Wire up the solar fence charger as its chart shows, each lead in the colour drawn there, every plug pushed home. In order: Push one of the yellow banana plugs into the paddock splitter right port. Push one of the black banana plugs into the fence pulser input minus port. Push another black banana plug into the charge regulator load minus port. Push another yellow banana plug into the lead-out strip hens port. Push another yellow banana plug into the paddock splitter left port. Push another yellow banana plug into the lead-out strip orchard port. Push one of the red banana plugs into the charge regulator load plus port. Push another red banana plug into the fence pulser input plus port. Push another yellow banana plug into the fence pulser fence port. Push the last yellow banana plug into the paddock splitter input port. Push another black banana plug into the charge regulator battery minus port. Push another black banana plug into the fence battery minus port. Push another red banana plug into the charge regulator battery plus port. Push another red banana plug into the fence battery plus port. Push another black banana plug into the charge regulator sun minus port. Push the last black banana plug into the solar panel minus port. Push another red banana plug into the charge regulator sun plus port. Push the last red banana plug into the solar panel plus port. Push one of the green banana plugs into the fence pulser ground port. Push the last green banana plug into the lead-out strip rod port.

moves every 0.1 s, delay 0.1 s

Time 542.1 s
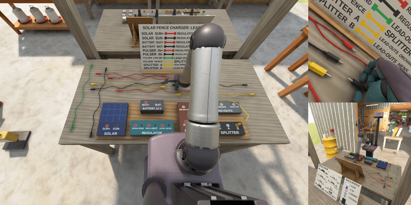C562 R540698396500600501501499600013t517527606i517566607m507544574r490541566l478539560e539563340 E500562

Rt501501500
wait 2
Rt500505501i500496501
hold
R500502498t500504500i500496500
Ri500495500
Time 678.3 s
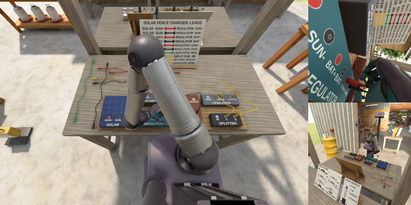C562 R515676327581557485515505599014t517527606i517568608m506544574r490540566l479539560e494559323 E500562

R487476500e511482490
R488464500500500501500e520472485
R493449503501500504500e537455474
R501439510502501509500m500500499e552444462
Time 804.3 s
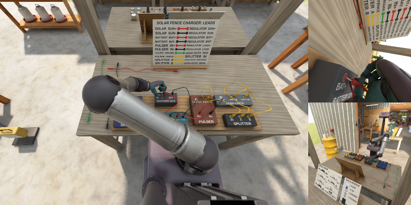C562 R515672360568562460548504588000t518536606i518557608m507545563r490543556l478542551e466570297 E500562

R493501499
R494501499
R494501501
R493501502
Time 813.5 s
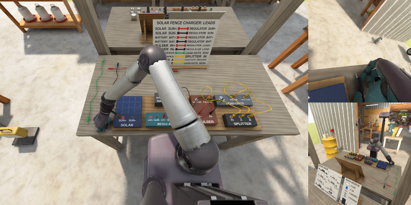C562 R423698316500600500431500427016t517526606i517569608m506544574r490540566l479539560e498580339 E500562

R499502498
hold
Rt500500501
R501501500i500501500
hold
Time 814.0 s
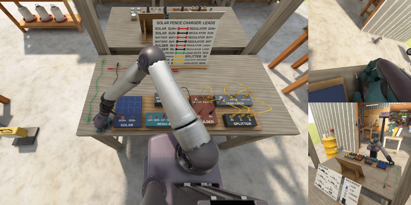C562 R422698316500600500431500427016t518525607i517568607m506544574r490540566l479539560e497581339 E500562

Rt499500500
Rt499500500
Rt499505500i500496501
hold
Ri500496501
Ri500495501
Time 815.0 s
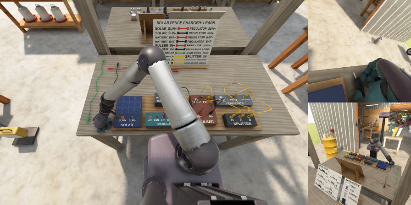C562 R422698316500600500431500427008t518529606i518562607m506543574r490540566l479539560e497581339 E500562

R501496499t503522488i504480488m500500497r500500497
R501491499t503520490m500500497r500500497l501501497
R501482499t503521489i504481489m500500497r500500497
R501473499t503521487i504479487m500500497r500500497l500500498
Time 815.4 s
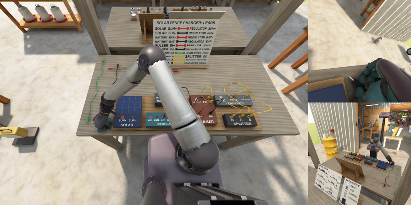C562 R422697316500600500431500427000t518536605i519558606m506543569r490540562l479540556e498579338 E500562

R501469499t503522486i505478485m500500497r500500497l500500498
R501472499
R501480499t503522484i505478484m500500497r500501497l500501498
hold
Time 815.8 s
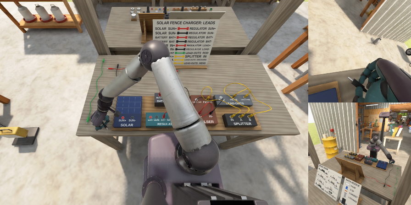C562 R422688316500600500431500427000t518536607i518558608m506543566r490540559l479540553e500572336 E500562

R501495499
Rm500501498r499501499l500501499
hold
hold
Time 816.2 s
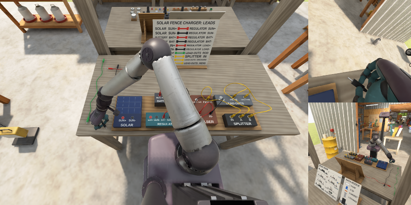C562 R422686316500600500431500427000t518536606i519558608m506544563r490541557l478541552e501571336 E500562

R505492499501503501500m500501500r500502499
R511483500502508502500
R522466501504516504500
R531453501506523505500
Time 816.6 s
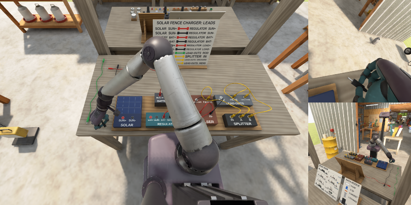C562 R424683316499600502427500431000t518536606i519558608m506545563r490543556l478542551e506566335 E500562

R538446501509530506500
R541448500512535506500
R541455500513538505500
R539463500514539504500
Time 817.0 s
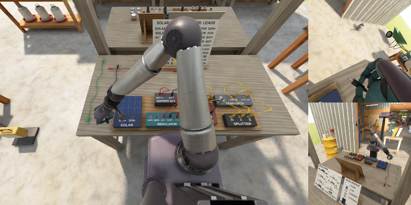C562 R436665317495599514408501461000t517536606i519558608m506545563r490543556l478542551e522544321 E500562

R537471501514540502500e505452422
R535476502514539500500e494460417
R532480502514537499500
R530483502513535498500
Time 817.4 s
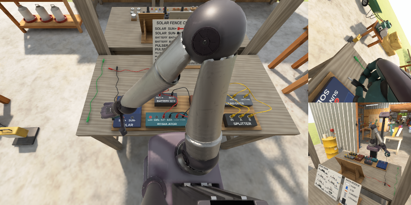C562 R448655319503595530400501506000t517537606i519558608m506545563r490543556l478542551e522530295 E500562

R530487502513535497500
R532491503512536495500
R534496503512537492500
R535498503511538491500
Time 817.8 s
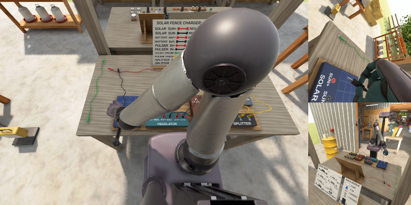C562 R459651320521590539412500547000t517537606i519558608m506545563r490543556l478542551e519527284 E500562

R537501503511539489500
R538502504510540488500t504521485i506478482
R540504505508540487500
R543506506507540486500
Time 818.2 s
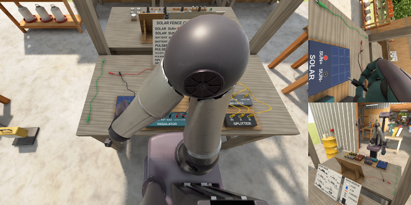C562 R473650322548581533442501581000t518537606i518558608m506545563r490543556l478542551e510531287 E500562

R548510507505540485500
R553514509503539485500
R559522510502537486500
R560530510501534487500
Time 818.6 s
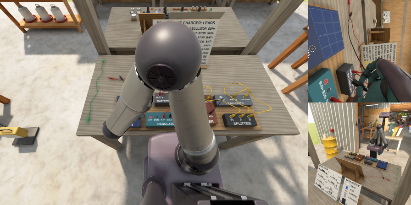C562 R491653323571570509485502599000t518537606i518558608m506545563r490543556l478542551e501537296 E500562

R551536508500526490500
R537538506500517494500
R521533503500509497500
R510525501
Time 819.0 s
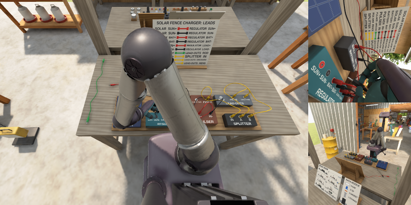C562 R507665325578562488514502599000t518537606i518558608m506545563r490543556l478542551e492547307 E500562

R504515499
hold
hold
hold
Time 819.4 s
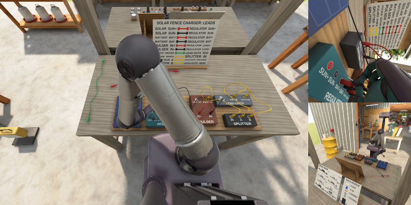C562 R509670325578561486517502599000t518537606i518558608m506545563r490543556l478542551e490550309 E500562

hold
R503506500499499500500t504520486i506477481
R505512501498498500500
R506516502
R505516501
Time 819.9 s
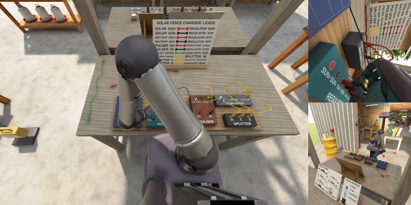C562 R510673326578561486515503599000t518536606i518558608m506545563r490543556l478542551e488553311 E500562

R503514500
R502511500500500501500
R501507499
hold
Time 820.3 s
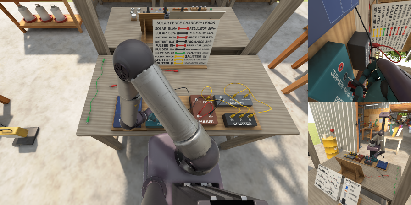C562 R511677326578561486515504599000t518536606i518558608m506545563r490543556l478542551e486556313 E500562

R500502499
hold
hold
hold
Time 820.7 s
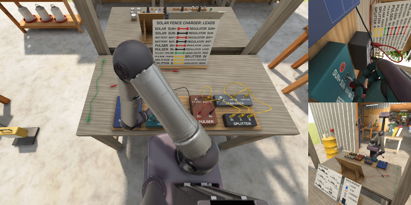C562 R511678326578562486515503599000t518536606i518558608m506545563r490543556l478542551e486556313 E500562

hold
hold
hold
R498501499
R496500498
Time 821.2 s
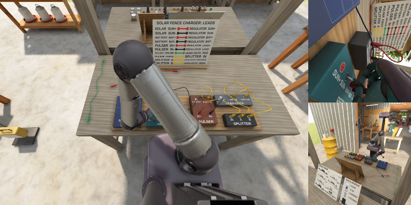C562 R511678326578562486515503599000t518536606i518558608m506545563r490543556l478542551e486556313 E500562

R495500497
R495501497
R495501497
R496500497
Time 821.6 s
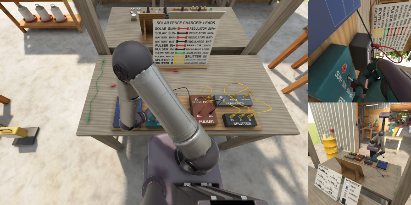C562 R509678325578561486515504599000t518536606i518557608m506545563r490543556l478542551e486557312 E500562

R494500498
R492501500t503521487
R490501501
R490502502
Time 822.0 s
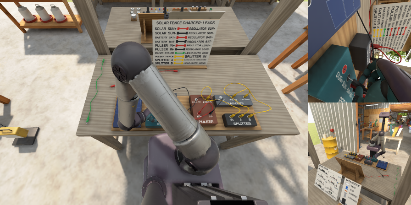C562 R507678325578561486515503599000t518537606i518558608m506545563r490543556l478542551e485557312 E500562

R490503502
R491504502
hold
hold
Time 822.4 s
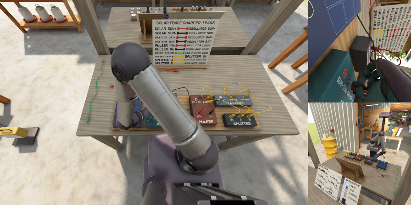C562 R505678327578561486515503599000t516536606i518558608m506545563r490543556l478542551e484558313 E500562

hold
R497501499
hold
hold
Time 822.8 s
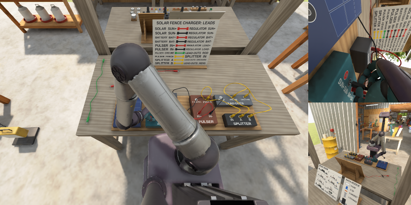C562 R505678327578561486515503599001t516536607i518558608m506545563r490543556l478542551e484558313 E500562

hold
R495501499
R494501499
R496503499
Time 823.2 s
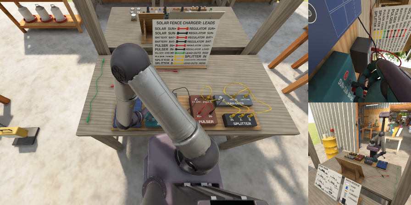C562 R504679327578561486515503599001t516536607i518558608m506545563r490543556l478542551e484559313 E500562

R500504498t505525482i506476482e496502497
R501505497
R501507496
R501508496
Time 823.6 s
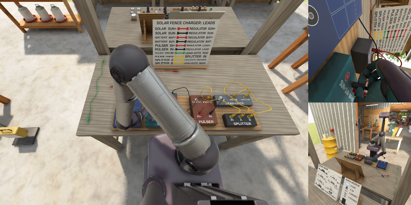C562 R504679327578561486515503599001t515536607i518558608m506545563r490543556l478542551e483559312 E500562

R500508495
R500507495
R500507495
hold
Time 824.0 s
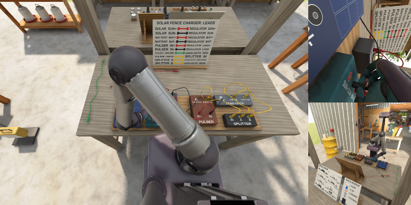C562 R504681326578561487515502599000t515536607i518558608m506545563r490543556l478542551e482560312 E500562

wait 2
R501505496t506522484i505477484m500500501r500500501
R501503496t505511493i503489492m500499505r500498503l501499503
R502502496t503496499i500503498m500500506r500499505l501497505
R502500496t503490502i499508500m500498508r500499505l500499504
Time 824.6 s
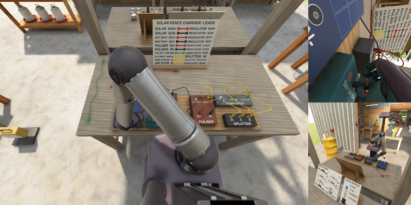C562 R505681326578562486515503599001t516537605i520560608m506544567r490541559l479540554e482560312 E500562

Rt502488503i498508500m500499507r500499504l500499502
R502497498t500493501i497507500r500499504l500500502
Ri499502500r500500505
Ri500499500m500501502r500500505l500500502
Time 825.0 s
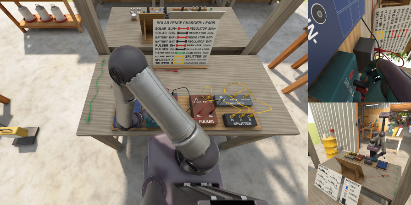C562 R505680326578562486515504599015t517526607i517569607m506543574r490540564l478539557e483559312 E500562

Rt500501499r500500505
Rr500500504l501500502
Rm500500501
hold
Rr499500501
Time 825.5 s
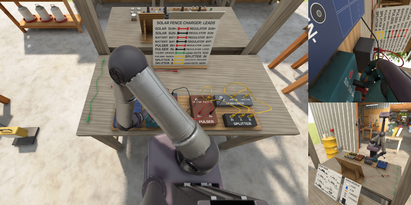C562 R505680326578561486515504599013t517527606i517567608m506544574r490540569l479539560e483559312 E500562

R499497500i500499500r500500499
R493491500
R489481501r500500498
R487470501r500500498
R489455502500501502500m500500499
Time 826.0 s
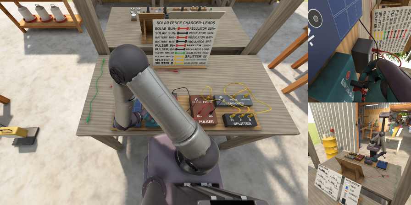C562 R502677326578561486515504599013t517527606i518567608m506544575r490540567l479539560e485555310 E500562

R492440503501503505500
R488437514502506508500
R477446531503509511500
R465463549504511514500
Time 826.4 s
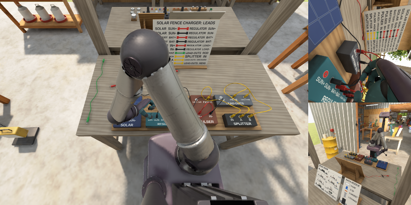C562 R498658329573567484519503598013t517527606i518566608m506544574r490540566l479539560e500541304 E500562

R457477560505513518500e511499508
R455487565507514521500e503506514
R456492566509516523500e499511518
R456494566512518524500e496514521
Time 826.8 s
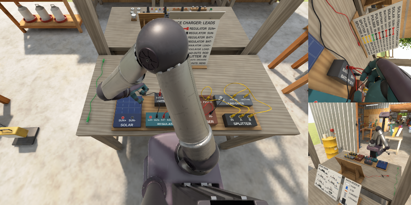C562 R483651348554581478533503594013t517527606i518566608m506544574r490540566l479539560e503542308 E500562

R456497565513519525500e494517522
R455499565514518524500e490521522
R455501564515517522500
R455505563514515520500
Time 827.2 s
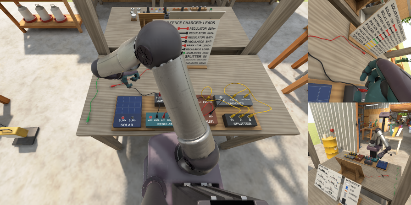C562 R466650371526595483552501585013t517527606i518566608m506544574r490540566l479539560e500549315 E500562

R455511563513513517500
R460521556511510513500
R468533543509508510500
R479537527507506507500
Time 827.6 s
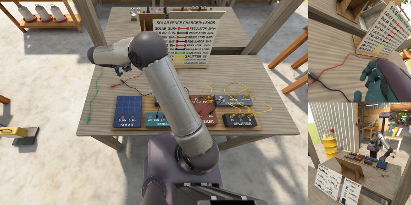C562 R451655393506600494564501577013t517527606i518566608m506544574r490540566l479539560e492563324 E500562

R490533513505504505500
R497523504e490514503
R500512499502501502500
R500505498
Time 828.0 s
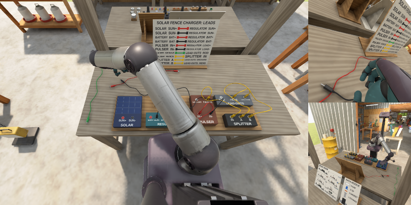C562 R447665398501600499568500574013t517527606i518566608m506544574r490540566l479539560e489569326 E500562

hold
hold
R501499499
R501500499
R500504500
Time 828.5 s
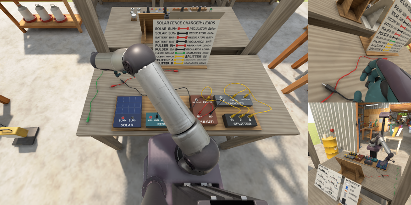C562 R447666398500600500568500573013t517527606i518566608m506544574r490540566l479539560e488569326 E500562

R499510502
R496520504
R493530507
R491538509
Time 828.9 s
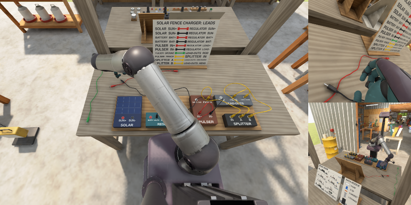C562 R445672400500600500568500573013t517527606i518566608m506544574r490540566l479539560e486575328 E500562

R490541509
R491543509501501500500
R493543508
R495541505
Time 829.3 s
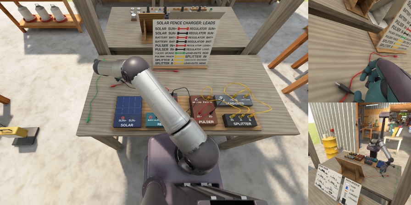C562 R442687403501600500568500573013t517527606i518566608m506544574r490540566l479539560e482589332 E500562

R498536503
R499527501
R500517500e495517499
R501508499e497508498
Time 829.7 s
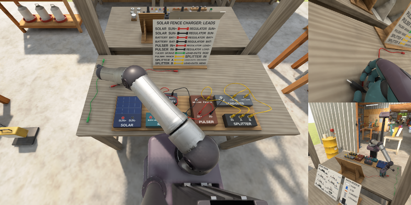C562 R441698404500600500569500573013t517527606i518566608m506544574r490540566l479539560e481598332 E500562

Re498503498
R501501498
hold
Rt500500501
hold
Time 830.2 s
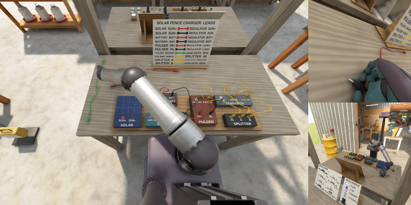C562 R441698404500600500569500573013t517527606i518566607m506544574r490540566l479539560e480599332 E500562

Rt500505500i500496500
hold
Ri500496501
R502501499500500500500i500496501
Ri500495500
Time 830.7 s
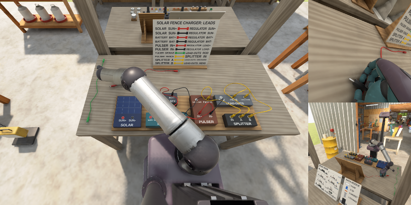C562 R440698404500600500569500573007t517531606i518562608m506543574r490540566l479539560e480599332 E500562

R502501499t500499500i500495500
Rt500497500i500495500
Ri500495500
Ri500495500
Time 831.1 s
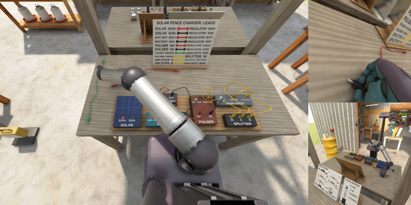C562 R441698404500600500569500573005t517530606i519556608m506543574r490540566l479539560e480599332 E500562

Ri500495500
Ri500500501
Rt501510496i502492495m500500499r500501498l500500499
Rt503520491i504484489m500500497r500500497l500500497
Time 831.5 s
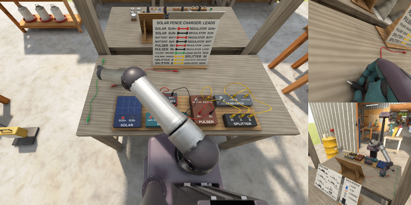C562 R441698404500600500569500573004t517530606i520553607m506543574r490540566l479539559e480599332 E500562

Rt503526486i504479483r500500497
R502497499t503524486m500500497r500500497l501500497
R502491499t503524485i505478483m500500497r500500497
R502482499i505477483m500500497r500500497l501501498
